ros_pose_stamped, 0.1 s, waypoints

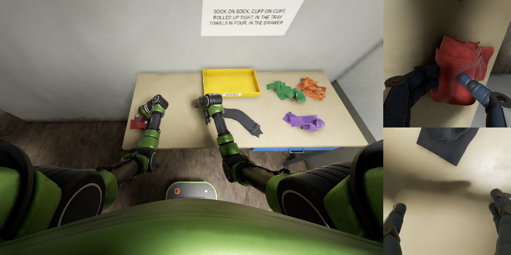R 604 -73 877, 0 0 -100, -86 -51 0, 126, tips 0 -75 145, 12 74 147, -12 74 147. L 568 325 846, -3 36 -93, -8 93 36, 29, tips 0 26 146, 12 -20 146, -12 -20 147. Base. Head 0 63. Camera 97 0 1674, 45 0 -89, 0 -100 0
right_pose: {position: {x: 0.6037, y: -0.0726, z: 0.8774}, orientation: {x: -0.870, y: 0.493, z: 0.000, w: 0.001}}
right_gripper: {position: 0.1261}
right_thumb: {thumb_x: 0.0000, thumb_y: -0.0749, thumb_z: 0.1453}
right_index: {index_x: 0.0115, index_y: 0.0743, index_z: 0.1466}
right_middle: {middle_x: -0.0115, middle_y: 0.0741, middle_z: 0.1465}
left_pose: {position: {x: 0.5677, y: 0.3254, z: 0.8463}, orientation: {x: 0.041, y: -0.983, z: -0.181, w: 0.006}}
left_gripper: {position: 0.0292}
left_thumb: {thumb_x: 0.0000, thumb_y: 0.0261, thumb_z: 0.1459}
left_index: {index_x: 0.0115, index_y: -0.0202, index_z: 0.1465}
left_middle: {middle_x: -0.0115, middle_y: -0.0202, middle_z: 0.1467}
base: {forward: 0.0000, left: 0.0000, turn_left: 0.000}
head: {pan: 0.000, tilt: 1.100}

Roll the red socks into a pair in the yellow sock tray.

right_pose: {position: {x: 0.6039, y: -0.0717, z: 0.8776}, orientation: {x: -0.870, y: 0.493, z: 0.000, w: 0.001}}
right_thumb: {thumb_x: 0.0000, thumb_y: -0.0751, thumb_z: 0.1457}
right_index: {index_x: 0.0115, index_y: 0.0742, index_z: 0.1466}
right_middle: {middle_x: -0.0115, middle_y: 0.0742, middle_z: 0.1464}
left_pose: {position: {x: 0.5674, y: 0.3276, z: 0.8454}, orientation: {x: 0.040, y: -0.980, z: -0.193, w: 0.010}}
left_gripper: {position: 0.0215}
left_thumb: {thumb_x: 0.0000, thumb_y: 0.0211, thumb_z: 0.1459}
left_index: {index_x: 0.0115, index_y: -0.0164, index_z: 0.1465}
left_middle: {middle_x: -0.0115, middle_y: -0.0164, middle_z: 0.1467}
base: {forward: -0.0002, left: 0.0001, turn_left: 0.000}
head: {pan: 0.001, tilt: 1.099}
